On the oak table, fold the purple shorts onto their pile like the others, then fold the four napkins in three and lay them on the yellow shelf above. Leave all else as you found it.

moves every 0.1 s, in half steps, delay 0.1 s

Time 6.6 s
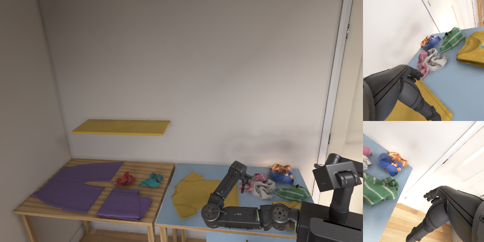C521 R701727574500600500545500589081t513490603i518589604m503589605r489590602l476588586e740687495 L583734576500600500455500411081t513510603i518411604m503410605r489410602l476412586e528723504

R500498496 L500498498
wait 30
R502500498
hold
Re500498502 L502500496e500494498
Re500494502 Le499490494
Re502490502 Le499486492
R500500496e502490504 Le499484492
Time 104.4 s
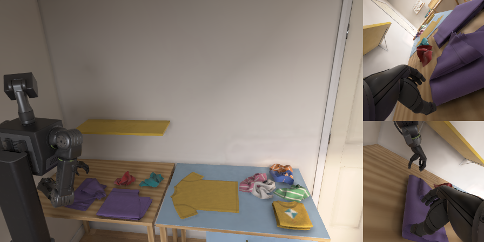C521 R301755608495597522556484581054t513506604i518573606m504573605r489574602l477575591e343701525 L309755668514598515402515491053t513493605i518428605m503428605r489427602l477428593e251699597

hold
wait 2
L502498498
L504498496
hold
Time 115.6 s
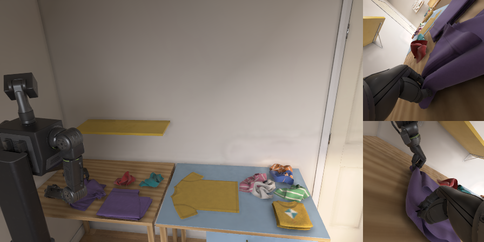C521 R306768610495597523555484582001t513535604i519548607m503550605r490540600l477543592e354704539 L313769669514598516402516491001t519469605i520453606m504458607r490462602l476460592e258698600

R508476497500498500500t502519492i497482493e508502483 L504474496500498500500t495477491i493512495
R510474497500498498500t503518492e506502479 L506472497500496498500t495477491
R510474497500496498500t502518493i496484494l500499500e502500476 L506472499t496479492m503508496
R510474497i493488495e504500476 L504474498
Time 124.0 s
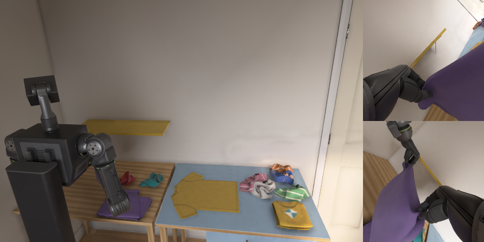C521 R382702599509592537487464592000t508536604i517544606m504550605r490541601l477540592e417703507 L344702644526586543444550434002t517470606i516453607m502459607r490462602l476460592e286702550

B484439525
B485443524
B486448521
B488455518
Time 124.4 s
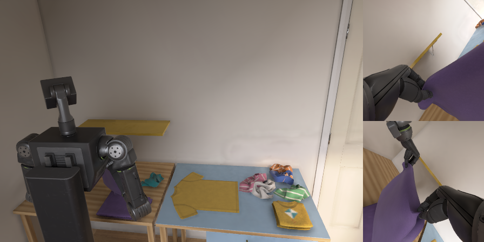C521 R398702590506592538481464591000t508536604i517544606m504550605r490541601l477540592e442703501 L357701632522586545448550430002t517470606i516453607m502459607r490462602l476460592e308702533

B490463515
B492472512
B495482507
B497492503
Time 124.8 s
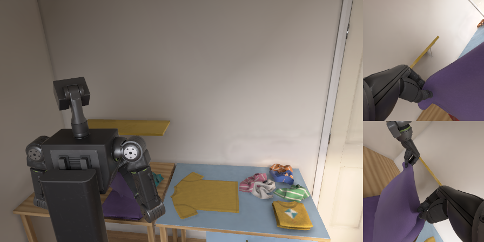C521 R410702584504592538477464590000t508536604i517544606m504550605r490541601l477540592e458703497 L367701624520586546452550428002t517470606i516453607m502459607r490462602l476460592e322702524

hold
hold
hold
hold
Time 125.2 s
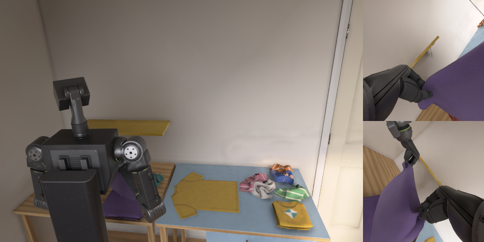C521 R410702584505592538476464590000t508536604i517544606m504550605r490541601l477540592e460703497 L366702624520586546452550428002t517470606i516453607m502459607r490462602l476460592e324702522

hold
hold
hold
hold
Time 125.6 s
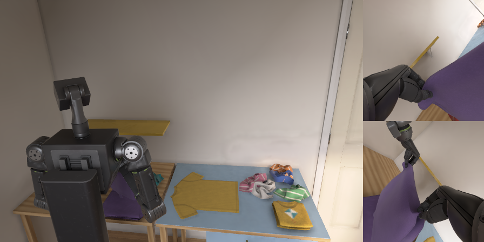C521 R410702584504592538476464590000t508536604i517544606m504550605r490541601l477540592e460703496 L367702624520586546452550428002t517470606i516453607m502459607r490462602l476460592e324702522

hold
hold
hold
hold
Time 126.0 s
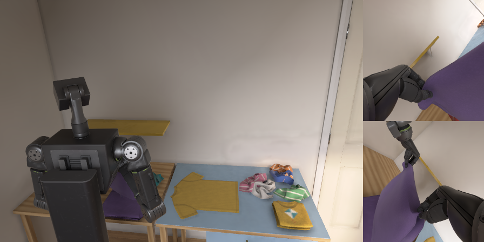C521 R410702584505592538476464590000t508536604i517544606m504550605r490541601l477540592e460703497 L367702624520586546452550428002t517470606i516453607m502459607r490462602l476460592e324702522

hold
hold
hold
hold
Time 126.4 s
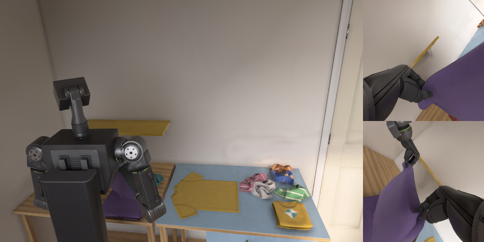C521 R410702584504592538476464590000t508536604i517544606m504550605r490541601l477540592e460703496 L367702624520586546452550428002t517470606i516453607m502459607r490462602l476460592e324702522

hold
hold
hold
hold
hold
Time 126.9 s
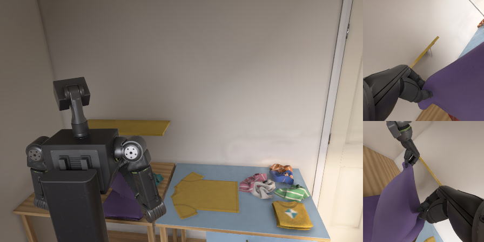C521 R410702584504592538476464590000t508536604i517544606m504550605r490541601l477540592e460703496 L367702624520586546452550428002t517470606i516453607m502459607r490462602l476460592e324702522

hold
hold
hold
R504498502500498500500 L502498500500498500500
R509496509502496500500 L504498502500496498500
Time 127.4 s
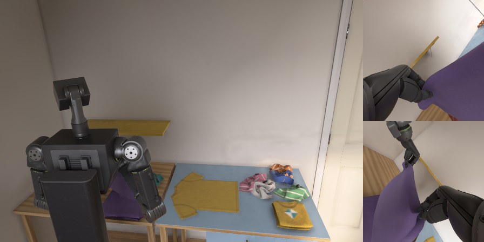C521 R410702584504592538476464590000t508536604i517544606m504550605r490541601l477540592e460703496 L367702624520586546452550428002t517470606i516453607m502459607r490462602l476460592e324702522

R516496518502494500500 L505496507500494498500
R524496524502492500500 L507496509502492498500e509502507
R527496533502488500500 L509494513502488500500e511500509
R530496537502486498500 L511494513502486500500e515500510
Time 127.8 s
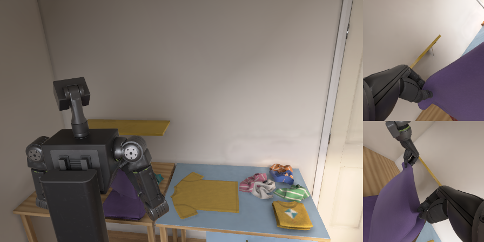C521 R413701588503592539473463589000t508536604i517544606m504550605r490541601l477540592e463702499 L368701626519586547455550426002t517470606i516453607m502459607r490462602l476460592e326703523

R532496541502486498500 L511494515502486500500e521500510
R532496541502486500500 L513496513502486500500e523502510
R532494541502486500500 L513494513502486500500e523502510
R532494541502486500500 L513494513502486498500e525502511
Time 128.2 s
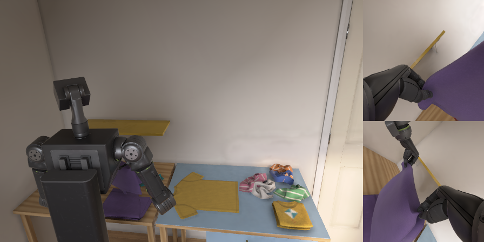C521 R418701596500592540465463586000t508536604i517544606m504550605r490541601l477540592e471700506 L370701629514586549462551423002t517470606i516453607m502459607r490462602l476460592e329703525

R530494541502486500500 L513494515502486498500e525500511
R530494543502486500500 L513496515504486500500e525500511
R530494543502486500500 L513494515504484500500e527500511
R530494543502486500500 L511494513502484500500e527500511
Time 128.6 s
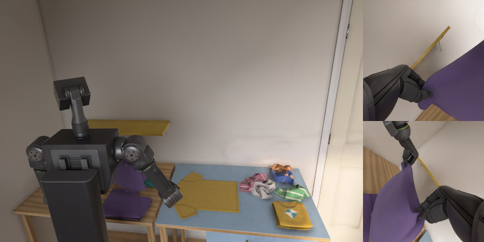C521 R423700604496591540457462582000t508536604i517544606m504550605r490541601l477540592e479696512 L372700632510585551469552421002t517470606i516453607m502459607r490462602l476460592e333703526

R530496543502486500500 L513494513502486500500e527500513
R528496543502486500500 L513496513502486500500e527498513
R528494543504486500500 L513496513502486500500e527498513
R526494545504486500500 L515494514502486498500e529496513
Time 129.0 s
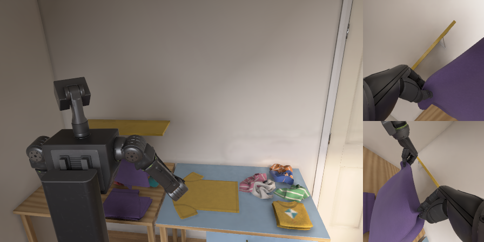C521 R428700612493591541451461578000t508536604i517544606m504550605r490541601l477540592e486691518 L374700635505585553476553419002t517471606i516453607m502459607r490462602l476460592e338703528

R526494545502486500500 L515494512502486500500e527496513
R526496545502486500500 L515494512502486500500e527496513
R526494543502486500500 L515494514502484500500e527496515
R526494543502486500500 L515496512502486500500e527494515
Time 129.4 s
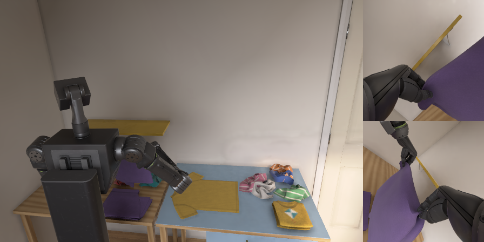C521 R433699620489590541444460573000t508536604i517543606m504550605r490541601l477540592e491685524 L377699638501584554483553417002t517471606i516453607m502459607r490462602l476460592e343702530

R524494541502486500500 L515494512504486500500e523494514
R521494536502488500500 L513494509502488500500e517494514
R515496528502490500500 L509494507502490500500e511496515
R510496519502494500500 L506496503e503496514
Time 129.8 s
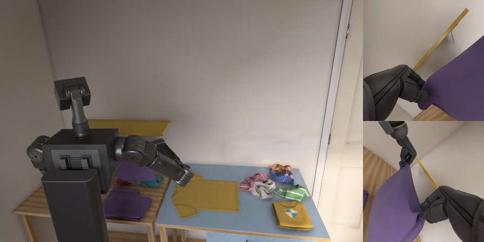C521 R437699627486590541439459568000t508536604i517543606m504550605r490541601l477540592e494680530 L379699640497583555489554417002t517471606i516453607m502459607r490462602l476460592e347701533

R505496511 L500498500502496500500e499498510
R500496502
L498498498
hold
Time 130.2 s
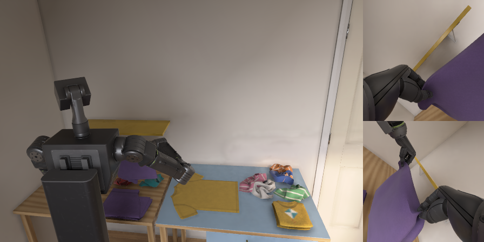C521 R438699630484590541437459566000t508536604i517543606m504550605r490541601l477540592e495678532 L380699641494583555491555417002t517471606i516453607m502459607r490462602l476460592e347701534

hold
hold
hold
R496498498 L494498497
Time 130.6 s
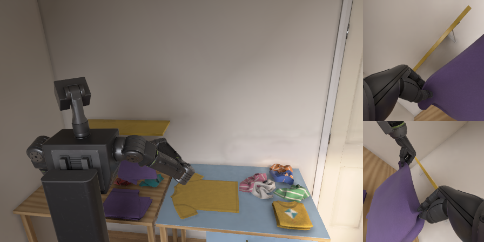C521 R438699630484590541437459566000t508536604i517543606m504550605r490541601l477540592e495678532 L380699641495583555491555417002t517471606i516453607m502459607r490462602l476460592e347701534

R494498495
hold
hold
hold
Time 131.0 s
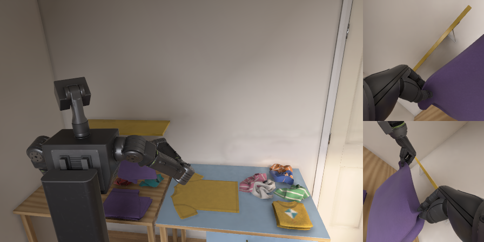C521 R438699630484590541437459566000t508536604i517543606m504550605r490541601l477540592e495678532 L380699641495583555491555417002t517471606i516453607m502459607r490462602l476460592e347701534

hold
hold
hold
hold
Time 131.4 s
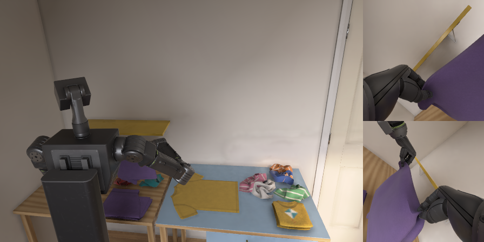C521 R438699630484590541437459566000t508536604i517543606m504550605r490541601l477540592e495678532 L380699641495583555491555417002t517471606i516453607m502459607r490462602l476460592e347701534

hold
hold
hold
hold
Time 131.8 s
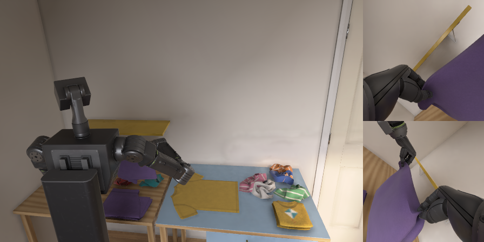C521 R438699630484590541437459566000t508536604i517543606m504550605r490541601l477540592e495678532 L380699641495583555491555417002t517471606i516453607m502459607r490462602l476460592e347701534

hold
hold
hold
hold
hold
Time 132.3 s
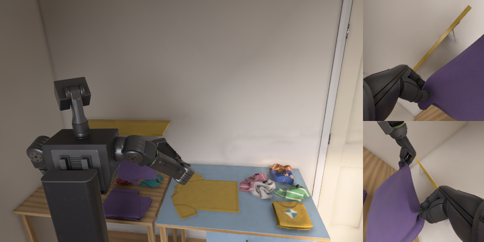C521 R438699630484590541437459566000t508536604i517543606m504550605r490541601l477540592e495678532 L380699641495583555491555417002t517471606i516453607m502459607r490462602l476460592e347701534

hold
hold
R499502492 L497500490500500498500
R499504486502498498500 L496504483e482502496
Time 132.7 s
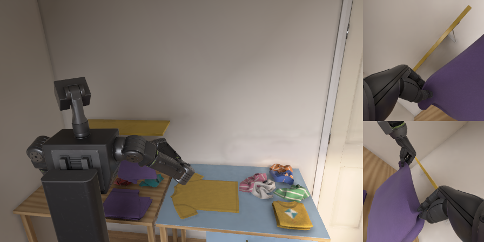C521 R438699630484590541437459566000t508536604i517543606m504550605r490541601l477540592e495678532 L380699641495583555491555417002t517471606i516453607m502459607r490462602l476460592e347701534

R497510474 L495508473e467504491
R493514465 L491514465e455506488
R492520459502498498500 L490522459502500500500e450506481
R490524455 L488526455e446506477
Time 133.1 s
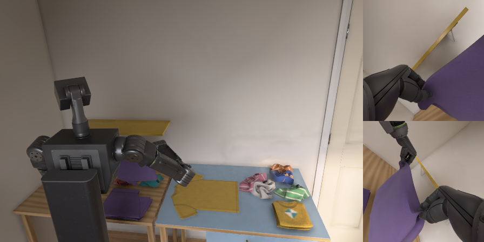C521 R437701626485590542437459565000t508536604i517543606m504550605r490541601l477540592e496679529 L379701636495583555492555417002t517471606i516453607m502459607r490462602l476460592e343702532

R491528453 L488528455502500498500e446504477
R490530455500498498500 L490530455e448502477
R492532457 L490532457e452500477
R492534457502498498500 L490534457502500500500e463500472
